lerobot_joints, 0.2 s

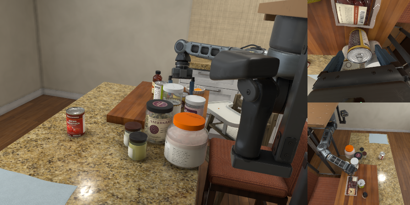R joints 92 89 -90 66 103 -101 -130, 619 -527 147, -8 30 -95, -96 -27 0, 94. Torso joints 411. Camera 520 645 548, 18 -91 -37, -97 -22 8
{"j1.pos": 92.0, "j2.pos": 88.8, "j3.pos": -90.5, "j4.pos": 66.4, "j5.pos": 103.1, "j6.pos": -100.9, "j7.pos": -130.2, "grip.pos": 100, "t1.pos": 410.7}

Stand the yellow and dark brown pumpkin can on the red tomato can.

{"j1.pos": 93.1, "j2.pos": 87.4, "j3.pos": -92.2, "j4.pos": 69.4, "j5.pos": 102.4, "j6.pos": -98.9, "j7.pos": -128.7, "grip.pos": 100, "t1.pos": 410.6}
